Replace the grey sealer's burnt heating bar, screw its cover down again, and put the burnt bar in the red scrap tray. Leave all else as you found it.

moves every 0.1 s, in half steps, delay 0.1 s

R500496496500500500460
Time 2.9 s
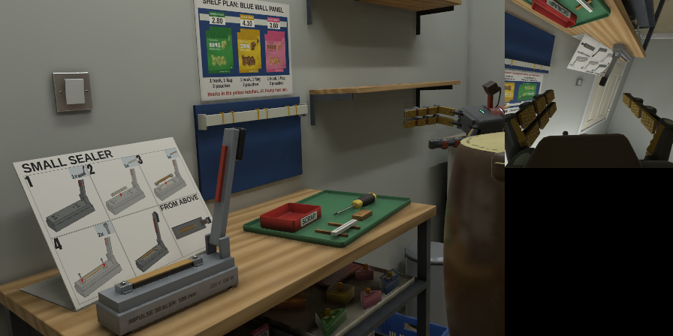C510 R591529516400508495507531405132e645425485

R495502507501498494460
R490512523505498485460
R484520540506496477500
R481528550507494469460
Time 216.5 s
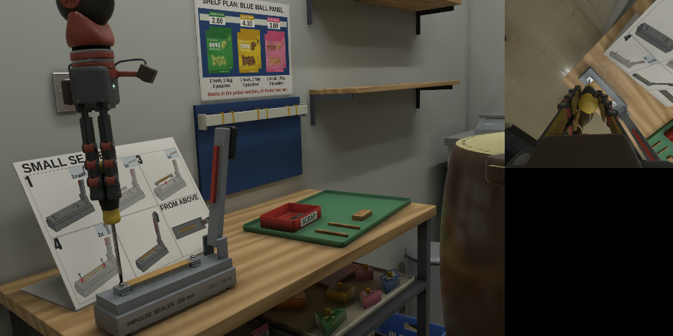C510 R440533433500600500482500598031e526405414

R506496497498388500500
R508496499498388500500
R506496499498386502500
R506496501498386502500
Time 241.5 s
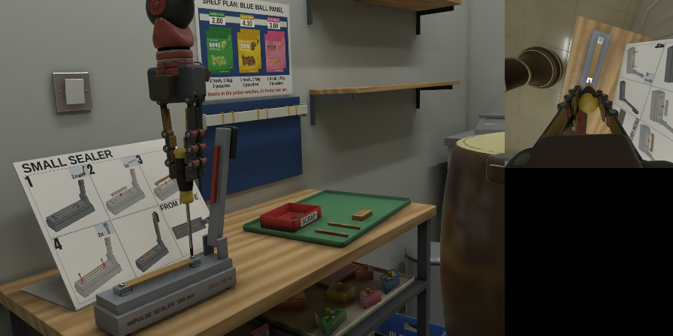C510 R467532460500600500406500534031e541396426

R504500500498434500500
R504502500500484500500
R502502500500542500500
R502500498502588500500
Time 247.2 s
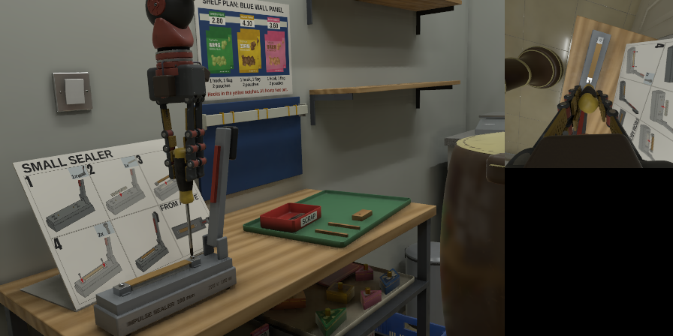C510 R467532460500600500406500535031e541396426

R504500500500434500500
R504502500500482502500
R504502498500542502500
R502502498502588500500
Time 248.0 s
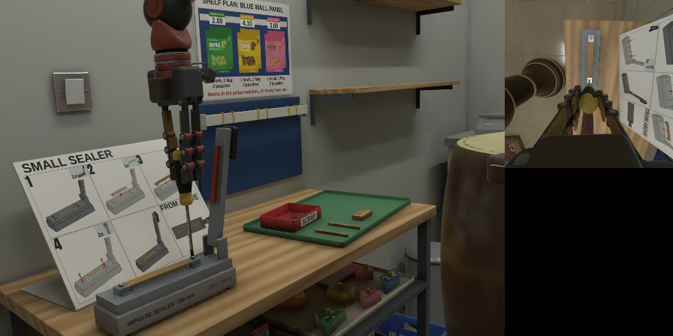C510 R466533460501600500429500571031e540397426

R502500502502614502500
R502500502502616502500
R502500502502616500500
R502500502502614500500
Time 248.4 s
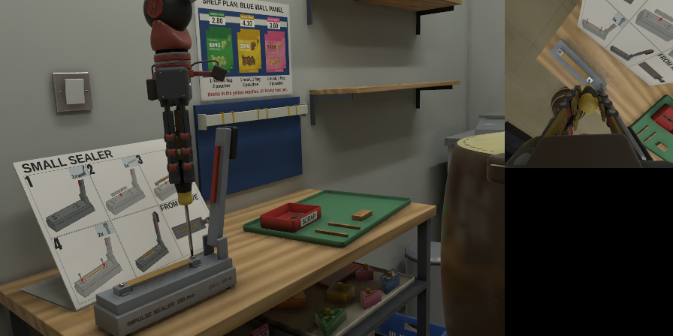C510 R466533461500600500505500600031e540397427

R502500504502614500500
R504500504502614500500
R506500501502614500500
R506500501504614500500
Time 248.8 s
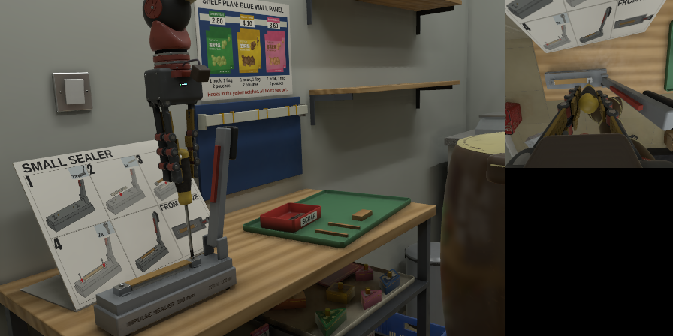C510 R465533461501600499577500564031e540397427

R506500501504614500500
R506500501502614500500
R508500501502614500500
R508500499502616500500
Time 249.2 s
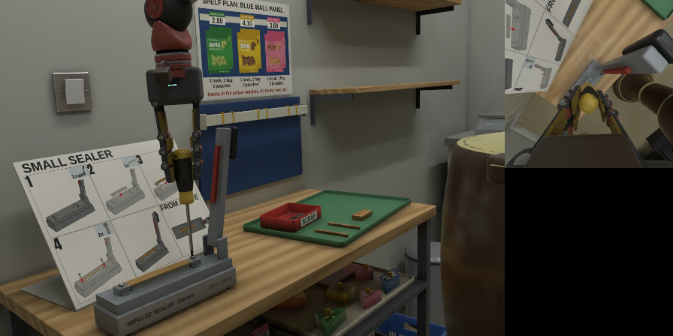C510 R466533462500600500599500486031e540397427

R508500497502616500500
R508500497502614500500
R508500497502614500500
R506500497502614500500
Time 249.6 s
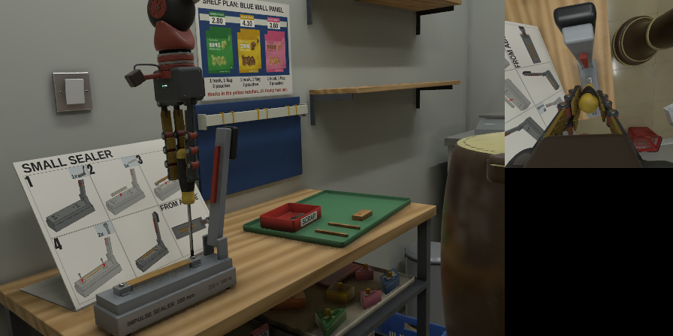C510 R467533462500600500556500417031e541397427

R506500495502614500500
R506500495502606500500
R504500496502568500500
R504500498500526500500
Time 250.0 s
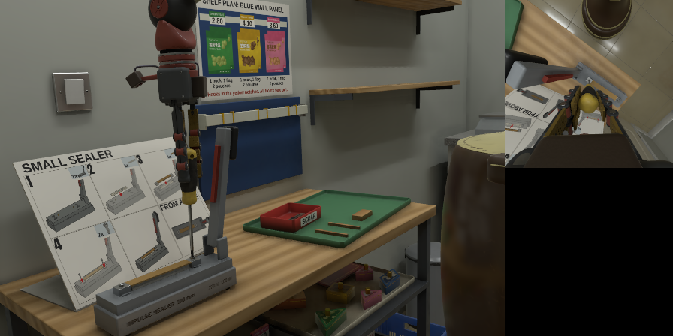C510 R467533461500600500482500402031e541396427

R504500500500506500500
hold
hold
R504496498
R504492498500492500500
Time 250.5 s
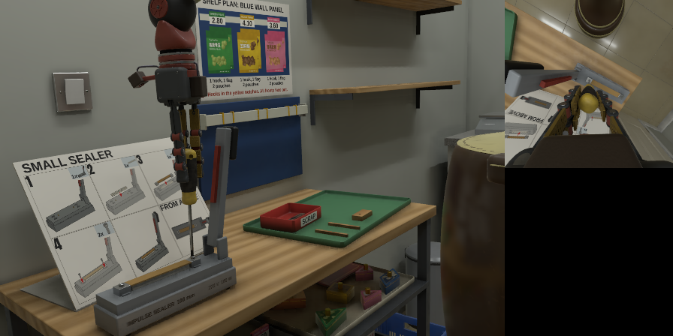C510 R467533461500600500477500403031e541396427

R502492500500454500500
R502492502500412500500
R500494502498392500500
R500496500498388500500
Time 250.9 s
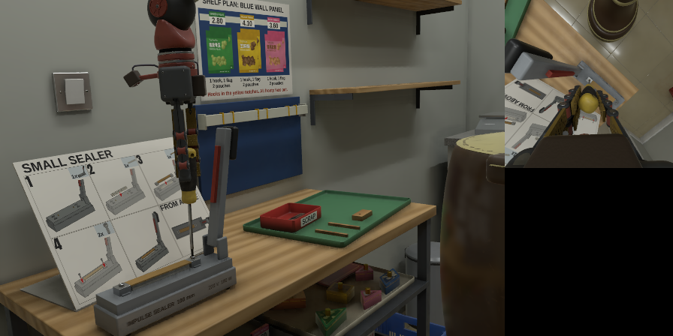C510 R467533462500600500510500400031e541396427

R500496500498388502500
R500496500498386502500
R500494500498386502500
R500496500500388500500
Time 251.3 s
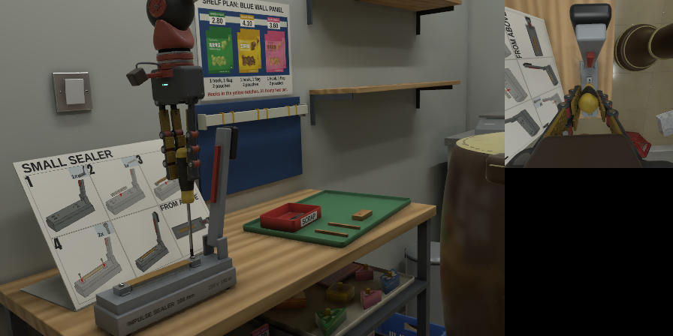C510 R466533462500600500580500440031e541396427

R500496498500388500500
R500496496498388500500
R500496496498388502500
R502496498498388502500
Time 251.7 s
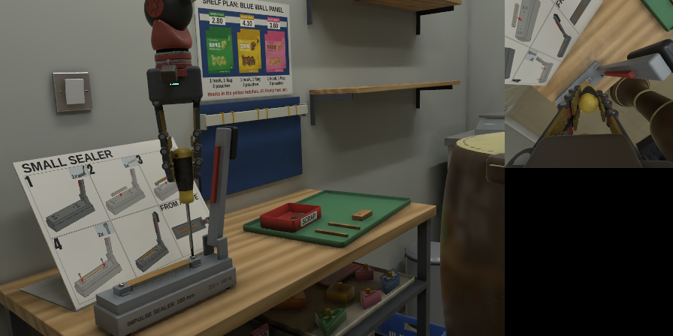C510 R466533462500600500598500519031e540397427

R502494496500386500500
R502494496500386500500
R502496496498388500500
R504496496498388502500
